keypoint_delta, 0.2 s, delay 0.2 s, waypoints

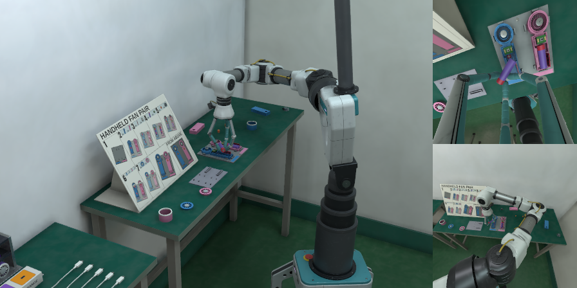R 29 1036 2067, 0 100 0, 97 0 25, 15, tips 0 -19 199, 9 7 198, -9 7 198. Base. Camera 1097, 0 44 90, 100 0 0

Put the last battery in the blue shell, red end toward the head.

R497497506514501512486501487t500513497i499491498m502490498 B500500500
